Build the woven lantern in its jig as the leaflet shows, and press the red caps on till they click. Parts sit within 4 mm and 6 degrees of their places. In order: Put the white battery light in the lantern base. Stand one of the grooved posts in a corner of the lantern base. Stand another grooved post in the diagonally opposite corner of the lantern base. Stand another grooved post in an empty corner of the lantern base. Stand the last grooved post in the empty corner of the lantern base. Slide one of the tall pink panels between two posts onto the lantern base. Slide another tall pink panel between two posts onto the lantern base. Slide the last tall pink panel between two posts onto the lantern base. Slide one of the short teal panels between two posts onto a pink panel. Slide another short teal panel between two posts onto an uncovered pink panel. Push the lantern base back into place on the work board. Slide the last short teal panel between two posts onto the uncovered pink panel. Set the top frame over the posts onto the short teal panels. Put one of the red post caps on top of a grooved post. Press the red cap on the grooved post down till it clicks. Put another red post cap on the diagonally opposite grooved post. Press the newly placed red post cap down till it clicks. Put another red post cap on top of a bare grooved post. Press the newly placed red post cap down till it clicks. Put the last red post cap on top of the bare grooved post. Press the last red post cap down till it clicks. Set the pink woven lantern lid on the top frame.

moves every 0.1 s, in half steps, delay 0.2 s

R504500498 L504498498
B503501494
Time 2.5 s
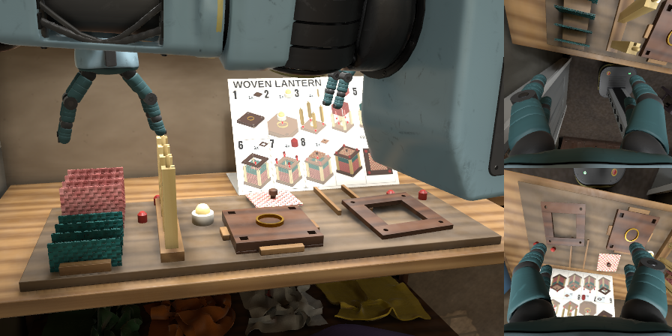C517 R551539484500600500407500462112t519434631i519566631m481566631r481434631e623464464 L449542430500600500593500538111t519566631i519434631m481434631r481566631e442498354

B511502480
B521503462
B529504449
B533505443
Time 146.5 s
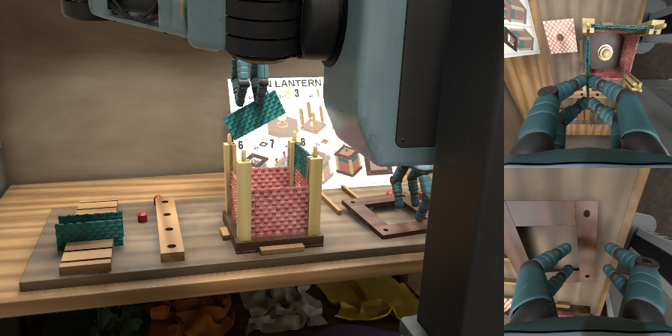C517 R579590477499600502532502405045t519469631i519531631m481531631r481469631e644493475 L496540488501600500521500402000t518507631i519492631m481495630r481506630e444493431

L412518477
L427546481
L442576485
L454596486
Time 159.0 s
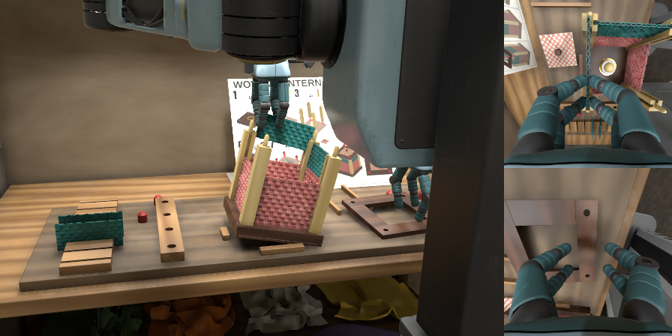C517 R579590477499600502532502405045t519469631i519531631m481531631r481469631e644493475 L508551491501600500520500402000t518507630i519493630m481493631r481508630e451496441

L501536497504500503500
L501552497504500503500
L501556497504500503500i500519490r500479488
L502548499
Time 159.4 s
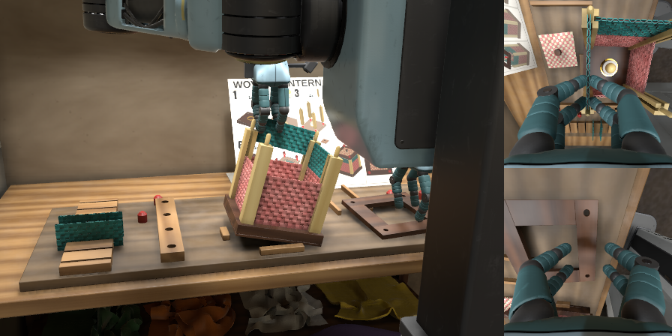C517 R579590477499600502532502405045t519469631i519531631m481531631r481469631e644493475 L508554491500600501520501402000t518507630i519493630m481493631r481508630e451497441

L502536499
hold
L504524498i500520489r500480489
hold
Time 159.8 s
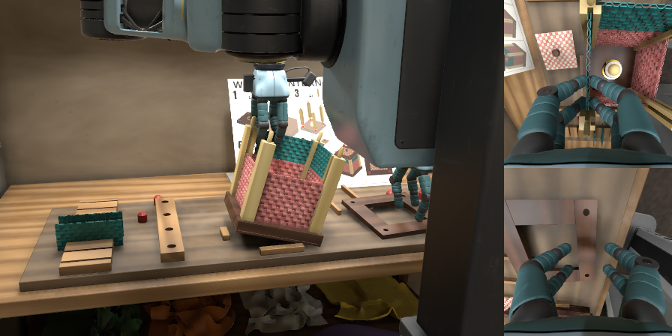C517 R579590476499600503533503405045t519469631i519531631m481531631r481469631e643493475 L508560491500600503520503402000t518507630i519493630m481493631r481507630e450500440

L507520501
hold
hold
L503500501500500500500
hold
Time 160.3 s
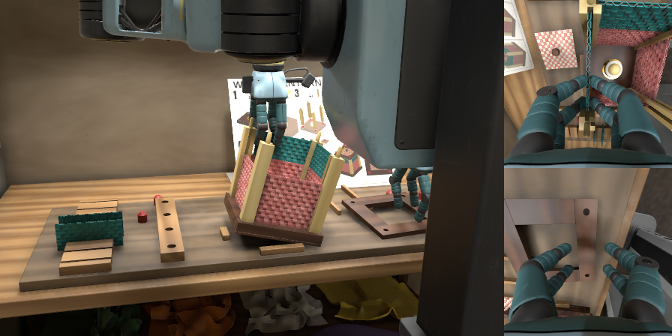C517 R578590476499600502533503405045t519469631i519531631m481531631r481469631e643494476 L507560491500600503520503402000t518507630i519493630m481493631r481507630e450500440

hold
hold
hold
hold
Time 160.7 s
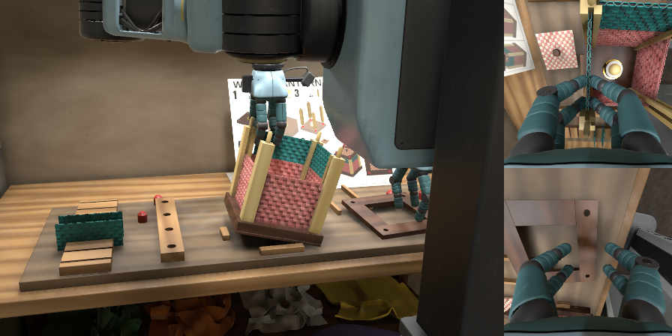C517 R579590477499600502532502405045t519469631i519531631m481531631r481469631e644494475 L507560492501600503520503402000t518507630i519493630m481493631r481507630e450500440

L502498499500500500500
hold
hold
hold
hold
